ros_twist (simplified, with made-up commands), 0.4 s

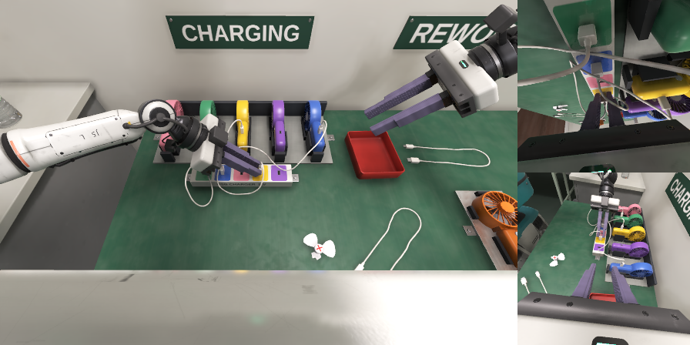R 478 -244 194, 0 70 -71, 100 0 0, 38. L 451 9 51, 0 -72 -70, 100 0 0, 15. Base. Head 0 58. Camera 137 0 531, 53 0 -85, 0 -100 0

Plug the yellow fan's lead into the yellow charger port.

right_twist: {linear: {x: 0.000, y: 0.000, z: 0.000}, angular: {x: 0.00, y: 0.00, z: 0.00}}
right_gripper: {position: 0.038}
left_twist: {linear: {x: 0.001, y: -0.001, z: -0.030}, angular: {x: 0.00, y: 0.00, z: 0.00}}
left_gripper: {position: 0.000}
cmd_vel: {linear: {x: 0.000, y: 0.000}, angular: {z: 0.000}}
head: {pan: 0.00, tilt: 0.00}
